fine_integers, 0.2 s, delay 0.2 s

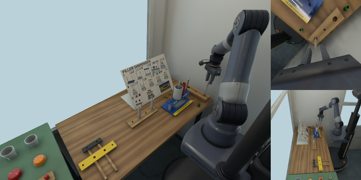R 309 -327 169, 0 0 -100, 86 -50 0, 32. Base. Camera -39 610 778, 62 -49 -62, -64 -77 -3
30870,-32706,16877,-27236,-15638,25,3181,0,0,0

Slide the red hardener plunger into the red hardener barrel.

30899,-32731,12408,-27252,-15645,26,3181,5,19,1
